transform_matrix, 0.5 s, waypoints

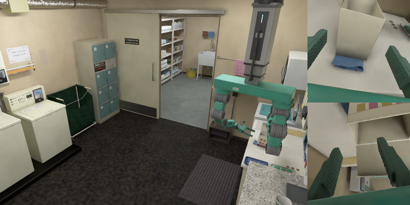R 356 -188 224, 48 -10 -87, -8 99 -15, 60. L 408 6 107, 8 -98 -18, -100 -8 0, 104. Base. Camera -1807 -445 1359, 70 58 -40, 64 -77 0
right matrix: -0.875 -0.077 0.478 0.356 -0.140 0.985 -0.097 -0.188 -0.463 -0.152 -0.873 0.224; gripper: 0.060
left matrix: 0.014 -0.997 0.076 0.408 -0.178 -0.078 -0.981 0.006 0.984 0.000 -0.179 0.107; gripper: 0.104
base: 0.000 0.000 0.000

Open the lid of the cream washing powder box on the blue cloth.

done
